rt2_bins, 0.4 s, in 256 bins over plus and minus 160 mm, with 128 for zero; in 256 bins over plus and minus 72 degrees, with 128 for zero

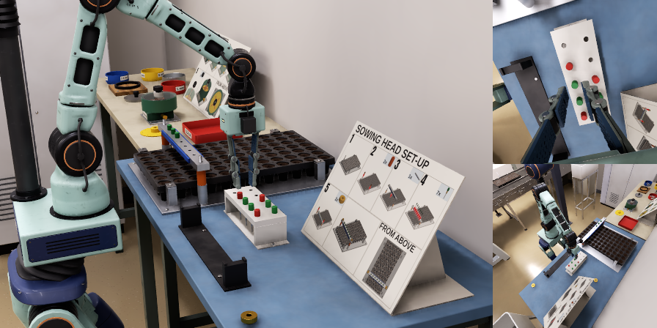R 415 -67 1013, 0 0 -100, 100 0 0, 27. Base. Camera -147 -1669 1656, 31 89 -34, 94 -35 -4

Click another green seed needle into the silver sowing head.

0 128 125 126 128 128 128 205 128 128 128
